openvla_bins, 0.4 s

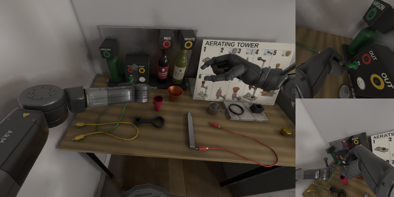R 196 -88 412, -91 21 36, -2 -89 47, 17, tips 15 24 124, 15 69 125, 6 44 74, -10 40 66, -22 39 59. L -100 -83 699, 15 -29 94, 98 -9 -19, 0, tips 10 -41 123, 17 -51 126, 7 -45 63, -10 -42 56, -22 -42 51. Base. Head -7 44. Camera 1351, 1 -68 -74

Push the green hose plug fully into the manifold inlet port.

128 127 129 128 128 128 46 128 128 128 128 128 128 128 128 128 128 128 128 128 128 128 127 131 127 128 128 128 50 128 155 134 125 98 134 128 128 134 128 129 136 128 130 133 128 128 128 128 128
